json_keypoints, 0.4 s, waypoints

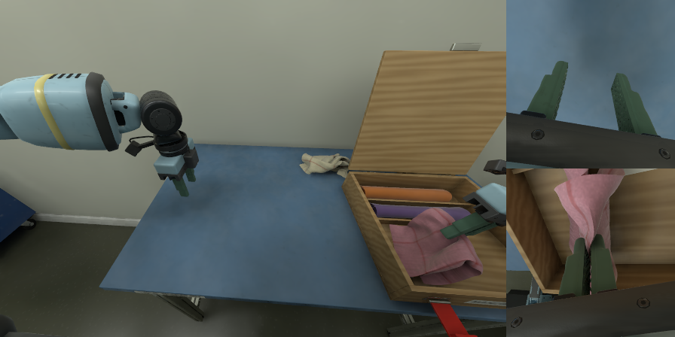R 418 -400 107, -1 30 -95, 1 -95 -30, 4. L 511 216 100, 0 0 -100, 100 1 0, 45. Base. Head 5 42. Camera 207 7 449, 74 6 -67, 9 -100 0
{"right": {"points": [418.8, -436.2, 221.6, 417.5, -388.3, 110.9, 417.7, -410.9, 103.7]}, "left": {"points": [511.2, 216.2, 219.8, 543.2, 216.4, 99.6, 478.1, 216.0, 99.9]}, "base": [0.0, 0.0, 0.000], "head": [0.086, 0.732]}

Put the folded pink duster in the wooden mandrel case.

{"right": {"points": [419.0, -467.8, 201.6, 417.8, -421.9, 90.2, 417.9, -440.9, 84.2]}, "head": [0.084, 0.732]}
